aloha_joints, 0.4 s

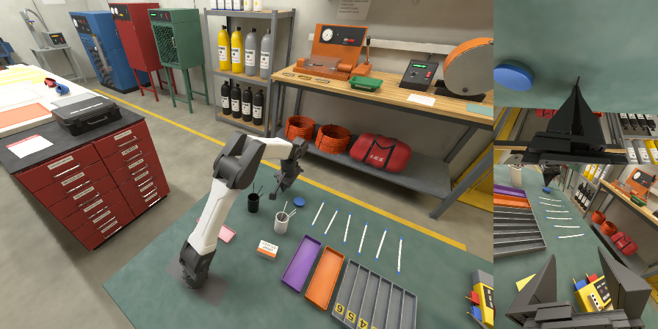R joints -54 18 126 67 20 22, 311 -364 114, 66 69 -30, 71 -43 56, 75. L joints 13 36 81 42 93 1, 515 202 14, 35 -2 -94, 20 98 5, 2. Camera -86 42 656, 67 38 -64, 49 -87 0
[0.233, 0.635, 1.415, 0.737, 1.629, 0.013, 0.02, -0.943, 0.312, 2.196, 1.166, 0.355, 0.387, 1.00]

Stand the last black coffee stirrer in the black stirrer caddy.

[0.179, 0.672, 1.248, 0.899, 1.541, 0.128, 0.00, -0.943, 0.312, 2.196, 1.166, 0.355, 0.387, 1.00]
